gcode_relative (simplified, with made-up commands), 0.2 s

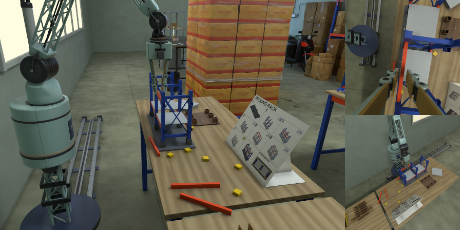R 615 -209 288, 1 0 -100, 100 -9 1, 24. Base. Camera 294 -1469 658, 28 89 -37, 96 -29 1

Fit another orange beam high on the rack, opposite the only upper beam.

G91 G1 X2.1 Y-23.1 Z29.5 A0.0 B0.1 C-5.0 S24.3
